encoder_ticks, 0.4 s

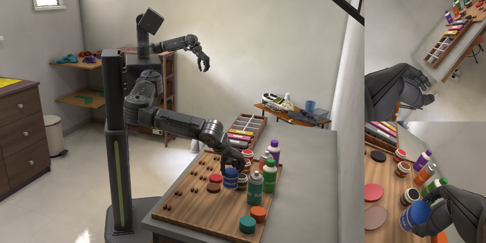R joints 94 109 -101 80 119 -58 -54, 324 -640 122, -1 0 -100, 97 26 -1, 48, tips 12 8 104, 20 69 105, 5 69 105, -8 33 50, -18 33 45. L joints 141 87 -123 115 -69 70 163, 429 330 274, 0 0 -100, -71 71 0, 15, tips 13 -25 105, 20 -53 105, 5 -54 105, -9 -34 55, -18 -33 50. Torso joints 686. Base. Camera -16 -1639 734, 15 92 -37, 99 -16 0
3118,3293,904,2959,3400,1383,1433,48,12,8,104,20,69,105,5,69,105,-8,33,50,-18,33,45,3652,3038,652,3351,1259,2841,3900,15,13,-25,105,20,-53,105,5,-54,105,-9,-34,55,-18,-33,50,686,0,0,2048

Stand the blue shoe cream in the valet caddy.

3070,3313,1041,3199,3270,1382,1712,33,14,29,101,19,58,104,5,59,103,-8,34,48,-18,34,43,3652,3037,652,3349,1261,2842,3900,15,12,-25,104,20,-53,105,5,-54,105,-9,-34,55,-18,-33,50,685,0,0,2048
